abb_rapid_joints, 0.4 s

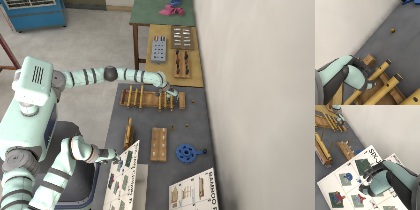R joints 114 93 -64 134 119 -93 89, 449 -202 238, 0 0 -100, 98 19 0, 19, tips 12 24 104, 18 55 105, 3 56 105. L joints 81 46 -45 51 79 -71 35, 761 288 34, 0 0 -100, -100 7 1, 19, tips 12 -23 105, 18 -55 105, 3 -55 105. Torso joints 139. Base. Camera 594 -561 1063, 6 62 -78, 100 -3 5
T_ROB_R: MoveAbsJ [113.5,92.9,-63.8,133.9,118.8,-93.3,88.7], vmax, fine, tool0;
T_ROB_R: g_MoveTo 19.1;
T_ROB_R: Set_thumb [12.2,23.6,104.2];
T_ROB_R: Set_index [17.7,55.0,105.4];
T_ROB_R: Set_middle [2.9,55.6,104.9];
T_ROB_L: MoveAbsJ [81.4,46.3,-44.9,51.0,79.3,-70.6,34.7], vmax, fine, tool0;
T_ROB_L: g_MoveTo 19.4;
T_ROB_L: Set_thumb [12.1,-23.0,104.7];
T_ROB_L: Set_index [18.2,-54.9,105.2];
T_ROB_L: Set_middle [3.5,-55.1,105.3];
Set_torso [139.2];
Set_base [0.0,0.0,0.0];

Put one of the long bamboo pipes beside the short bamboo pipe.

T_ROB_R: g_MoveTo 19.3;
T_ROB_R: Set_thumb [12.4,23.9,104.2];
T_ROB_R: Set_index [17.7,54.8,105.3];
T_ROB_R: Set_middle [2.9,55.2,104.8];
T_ROB_L: MoveAbsJ [80.9,46.0,-45.0,50.9,78.8,-69.8,34.4], vmax, fine, tool0;
T_ROB_L: g_MoveTo 18.3;
T_ROB_L: Set_thumb [12.7,-25.0,104.7];
T_ROB_L: Set_index [18.1,-54.6,105.2];
T_ROB_L: Set_middle [3.5,-53.6,105.3];
Set_base [-0.3,0.0,0.0];
